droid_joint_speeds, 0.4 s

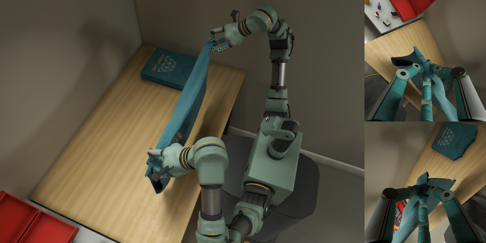R joints 161 46 -94 91 -119 131 -1, 392 -286 558, 70 0 -71, -71 1 -70, 7, tips 0 -19 144, 7 -2 146, -8 -1 146. L joints 159 46 -92 90 -122 134 -3, 397 285 559, 70 0 -72, 72 0 70, 6, tips 0 17 145, 8 -1 147, -6 1 146. Torso joints 266. Base. Camera 186 553 1297, 22 -50 -84, -93 -37 -3

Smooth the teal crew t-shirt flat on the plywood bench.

[0.03, 0.01, 0.00, 0.02, 0.00, 0.02, 0.00, 0.80, 0.000, 0.000, 0.000, 0.000, 0.000, 0.000, 0.000, 0.000, 0.000, 0.03, 0.01, 0.00, 0.02, 0.00, 0.02, 0.00, 0.76, 0.000, 0.000, 0.000, 0.000, 0.000, 0.000, 0.000, 0.000, 0.000, 0.000, -0.170, 0.000, 0.000]
